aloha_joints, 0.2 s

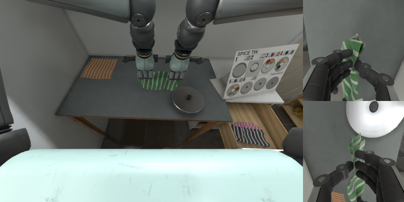R joints 127 29 -111 118 -72 11 -2, 515 -112 1003, 27 0 -96, -96 1 -27, 0, tips 0 -8 144, 23 12 146, 0 9 146, -23 11 146. L joints 126 14 -111 108 -69 15 2, 522 30 1000, 25 0 -97, 97 0 25, 0, tips 0 10 145, 23 -11 146, 0 -8 145, -23 -11 147. Torso joints 662. Base. Head 0 58. Camera 125 3 1374, 53 0 -85, 0 -100 0
[2.203, 0.244, -1.939, 1.882, -1.205, 0.266, 0.043, 0.00, 0.000, 0.010, 0.145, 0.023, -0.011, 0.146, 0.000, -0.008, 0.145, -0.023, -0.011, 0.147, 2.211, 0.501, -1.944, 2.052, -1.254, 0.196, -0.040, 0.00, 0.000, -0.008, 0.144, 0.023, 0.012, 0.146, 0.000, 0.009, 0.146, -0.023, 0.011, 0.146, 0.662, 0.000, 0.000, 0.000, 0.001, 1.012]

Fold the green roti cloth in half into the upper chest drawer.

[2.202, 0.252, -1.941, 1.885, -1.204, 0.264, 0.040, 0.00, 0.000, 0.007, 0.143, 0.023, -0.011, 0.147, 0.000, -0.003, 0.143, -0.023, -0.012, 0.147, 2.210, 0.493, -1.943, 2.046, -1.254, 0.197, -0.038, 0.00, 0.000, -0.006, 0.143, 0.023, 0.011, 0.146, 0.000, 0.002, 0.143, -0.023, 0.011, 0.147, 0.662, -0.010, -0.053, -0.001, 0.002, 1.012]
